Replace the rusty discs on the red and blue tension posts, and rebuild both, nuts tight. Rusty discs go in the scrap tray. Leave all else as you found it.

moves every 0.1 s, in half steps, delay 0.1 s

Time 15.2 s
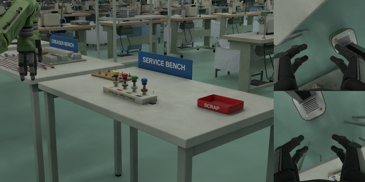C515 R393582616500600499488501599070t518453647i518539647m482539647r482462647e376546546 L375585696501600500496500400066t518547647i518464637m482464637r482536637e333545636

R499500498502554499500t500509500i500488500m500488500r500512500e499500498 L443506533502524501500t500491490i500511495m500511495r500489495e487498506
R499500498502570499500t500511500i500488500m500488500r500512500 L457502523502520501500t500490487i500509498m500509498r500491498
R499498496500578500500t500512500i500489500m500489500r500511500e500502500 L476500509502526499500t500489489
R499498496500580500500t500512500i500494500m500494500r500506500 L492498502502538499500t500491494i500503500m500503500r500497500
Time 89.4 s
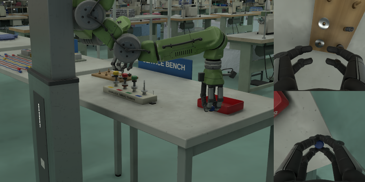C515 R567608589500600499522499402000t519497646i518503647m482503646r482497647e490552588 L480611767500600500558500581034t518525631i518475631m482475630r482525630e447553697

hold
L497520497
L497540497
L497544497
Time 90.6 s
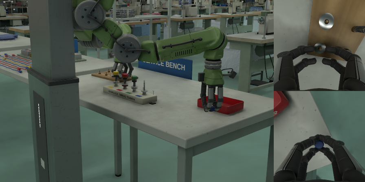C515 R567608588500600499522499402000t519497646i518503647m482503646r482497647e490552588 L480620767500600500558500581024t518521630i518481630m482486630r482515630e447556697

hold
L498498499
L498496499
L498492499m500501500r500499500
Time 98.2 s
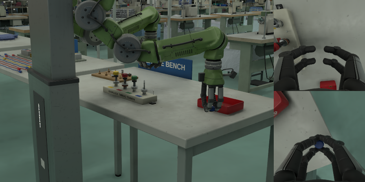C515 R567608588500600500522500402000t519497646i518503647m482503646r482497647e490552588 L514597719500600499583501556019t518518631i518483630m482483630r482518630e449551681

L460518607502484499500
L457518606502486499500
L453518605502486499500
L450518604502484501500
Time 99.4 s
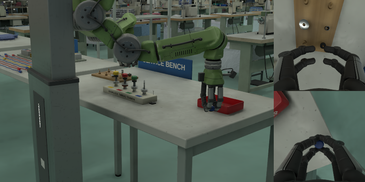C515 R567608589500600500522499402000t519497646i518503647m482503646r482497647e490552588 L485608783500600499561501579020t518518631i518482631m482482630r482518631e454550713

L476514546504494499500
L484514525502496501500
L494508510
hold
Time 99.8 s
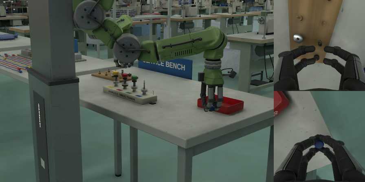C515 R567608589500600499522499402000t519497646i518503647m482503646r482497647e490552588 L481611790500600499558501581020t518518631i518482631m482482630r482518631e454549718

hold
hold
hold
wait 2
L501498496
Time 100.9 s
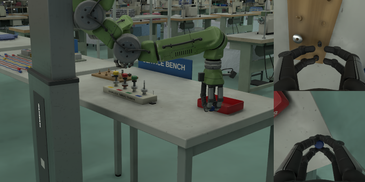C515 R567608589500600499522499402000t519497646i518503647m482503646r482497647e490552588 L482611790500600500558500581020t518518631i518482631m482482630r482518631e454549718

L500532500t500496500i500503500m500503500r500497500
L498538499t500494500i500505500m500505500r500495500
L498530501i500505500r500495500
L498516499t500499500i500502500m500502500r500498500
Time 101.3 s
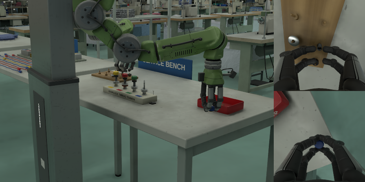C515 R567608589500600499522499402000t519497646i518503647m482503646r482497647e490552588 L482618790499600500558501581011t518513631i518486631m482486630r482514631e454551719

L499504498t500500498i500503498m500503498r500497498
Lt500499498i500504498m500503498r500497498
Lt500498499i500504498m500504498r500496498
hold
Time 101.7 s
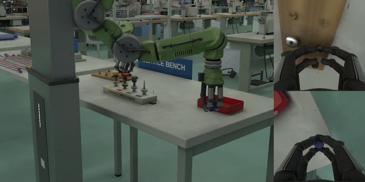C515 R567608589500600499522499402000t519497646i518503647m482503646r482497647e490552588 L482619790500600500558500581010t518513629i518488630m482489629r482512629e454551719

Lt500498500
L499496498t500497499i500503499m500501500
L499494498r500499500
L499488498i500504499m500501500
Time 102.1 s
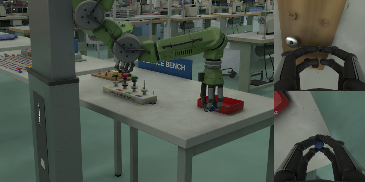C515 R567608589500600499522499402000t519497646i518503647m482503646r482497647e490552588 L482619790500600500558500581009t518513630i518488630m482491628r482510628e454551718

L499476498
L502462493
L513454471499504498500
L528454444499508498500
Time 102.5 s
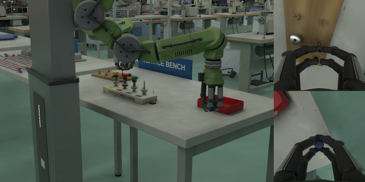C515 R567608589500600499522499402000t519497646i518503647m482503646r482497647e490552588 L482613789500600500558500581009t518513630i518488630m482492628r482509628e454550718

L541462418500512500500
Re502498499 L551472402500514500500e503518437
L556480397498514501500
L556482397498514501500
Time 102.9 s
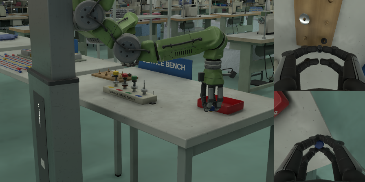C515 R567608588500600499522499402000t519497646i518503647m482503646r482497647e490552588 L493606770500600501566499575009t518513630i518488630m482492628r482509628e454553703

L554484397498516501500
L553484395498516501500
L555482395498514501500
L556482397498514499500
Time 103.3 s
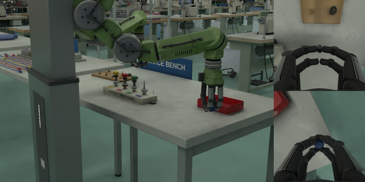C515 R567608589500600499522499402000t519497646i518503647m482503646r482497647e490552588 L504602749500600501574499568009t518513630i518488630m482492628r482509628e453553692

L554484397498516499500
L553484395498516501500
L547482393498516501500
L537482390498516499500
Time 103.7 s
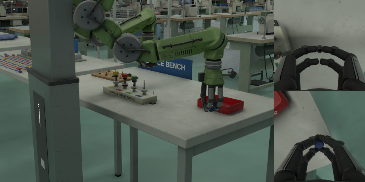C515 R567608588500600499522499402000t519497646i518503647m482503646r482497647e490552588 L514599730500600501580499560009t518513630i518488630m482492628r482509628e453552686

L522482386498516499500
L508482383498514501500
L492482384498514501500
L479484383496516501500
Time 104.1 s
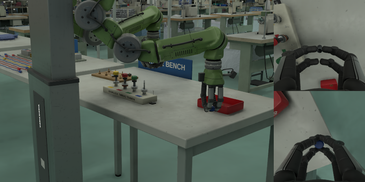C515 R567608588500600499522499402000t519497646i518503647m482503646r482497647e490552588 L518594703500600501587499550009t518513630i518488630m482492628r482509628e447549677

L473486385496516501500
L473490385498514501500
L472496385498514501500
L473502389498514501500
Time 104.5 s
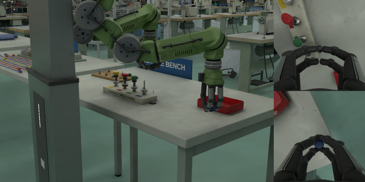C515 R567608588500600499522499402000t519497646i518503647m482503646r482497647e490552588 L512592680500600501592499540009t518513630i518488630m482492628r482509628e437547674

L476512407498512501500
L482524428496510501500
L488530458
L495528483498502501500
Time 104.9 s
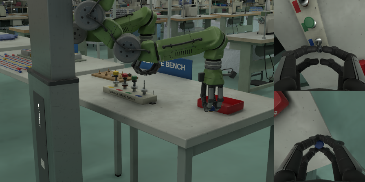C515 R567608588500600500522499402000t519497646i518503647m482503646r482497647e490552588 L508596665500600501594500534009t518513630i518488630m482492628r482509628e433548674

L497518497
hold
hold
hold
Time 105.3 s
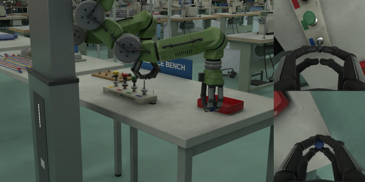C515 R567608588500600500522499402000t519497646i518503647m482503646r482497647e490552588 L508598664500600500594500534009t518513630i518488630m482492628r482509628e433549674

hold
hold
L498500501
L496500501
hold
L498500501
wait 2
L498500501
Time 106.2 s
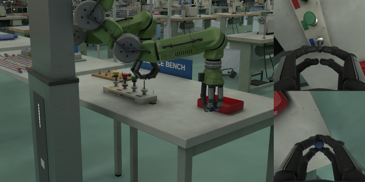C515 R567608588500600500522499402000t519497646i518503647m482503646r482497647e490552588 L508599664500600500594500534009t518513630i518488630m482492628r482509628e433549674

L501504502
L501506502
L498506501
L498508499
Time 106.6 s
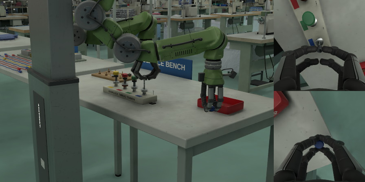C515 R567608588500600500522499402000t519497646i518503647m482503646r482497647e490552588 L508600665500600500594500534009t518513630i518488630m482492628r482509628e433550674

L498514499
L498528501
L498540501t500498499
L498542501t500499500i500501500
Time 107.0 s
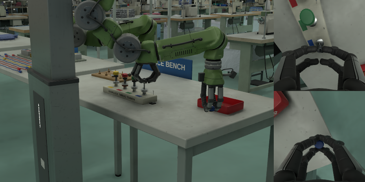C515 R567608588500600500522499402000t519497646i518503647m482503646r482497647e490552588 L508605665500600500594500534009t518513630i518488630m482492628r482509628e433552674

L498534501t500501500i500499500m500499500r500501500
L498518501t500502500i500499500m500498500r500502500
Lt500502500i500498500m500497500r500503500
Lt500503500i500497500m500497500r500503500
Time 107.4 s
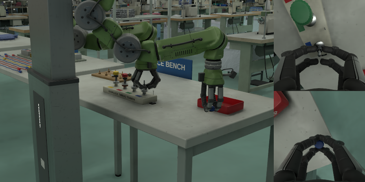C515 R567608588500600500522499402000t519497646i518503647m482503646r482497647e490552588 L508610665500600500594500534011t518514630i518487631m482491628r482510628e432554674

Lt500504500i500496500m500496500r500504500
Lt500503500m500495501r500505501
Lm500495502r500505502
L498498499m500496502
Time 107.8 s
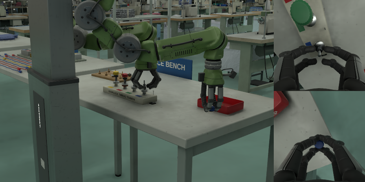C515 R567608588500600500522499402000t519497646i518503647m482503646r482497647e490552588 L508610665500600500594500534019t518518630i518483631m482485629r482516629e432554674

L498486499
L498470501m500498501
Re500498500 L500454500e504492499
L499444502t500502500i500498500m500497500r500503500
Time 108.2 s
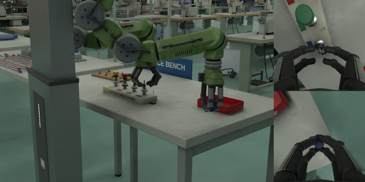C515 R567608588500600500522499402000t519497646i518503647m482503646r482497647e490552588 L508606665500600500594500534020t518518630i518482631m482483631r482517630e432553674

L503436518500498500500t500504500i500496500m500496500r500505500
L505438540500494500500i500496500m500496500
L512458571500490500500
L517482597500486500500
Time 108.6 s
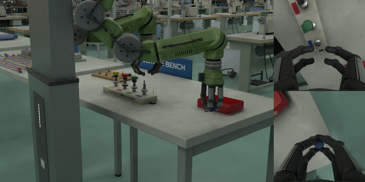C515 R567608588500600500522500402000t519497646i518503647m482503646r482497647e490552588 L510593673501600500593500537027t518522630i518479631m482478631r482522630e435548674

L521500610500484500500
L522508612500484500500
L520512613502484501500
L518514613502484499500
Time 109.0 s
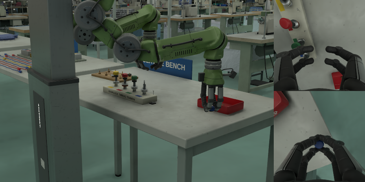C515 R567608588500600500522500402000t519497646i518503647m482503646r482497647e490552588 L515594696500600499588501548028t518522630i518478631m482478631r482522630e443549675

L507518612502482499500
L496520611504482499500
L486520610504482499500
L475520609502484499500
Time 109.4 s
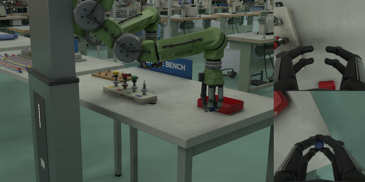C515 R567608588500600500522500402000t519497646i518503647m482503646r482497647e490552588 L515598719500600499581501558028t518522630i518478631m482478631r482522630e450551681

L469520609502484499500
L464520606502484499500
L459520605504482499500
L457520604504484499500
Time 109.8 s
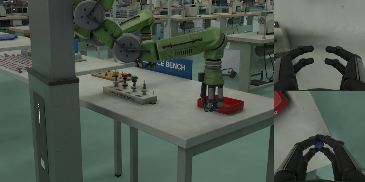C515 R567608588500600500522500402000t519497646i518503647m482503646r482497647e490552588 L508602741500600499574501568028t518522630i518478631m482478631r482522630e453552689

L457520604502484499500
L454518602502484499500
L454518601502484501500
L457518597502484501500
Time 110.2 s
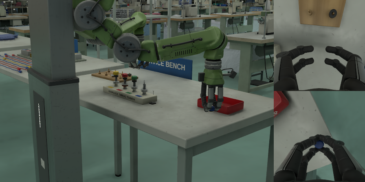C515 R567608589500600500522500402000t519497646i518503647m482503646r482497647e490552588 L499606763500600499565501576028t518522630i518478631m482478631r482522630e455552701

L462518586502486499500
L470516569504490499500
L478514546504492501500
L487512527
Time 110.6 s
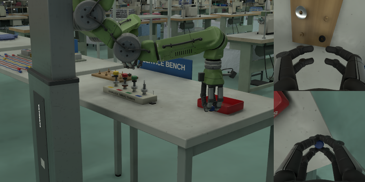C515 R567608589500600499522499402000t519497646i518503647m482503646r482497647e490552588 L493609777500600499559501580028t518522630i518478631m482478631r482522630e456551709

L494508510
hold
hold
hold
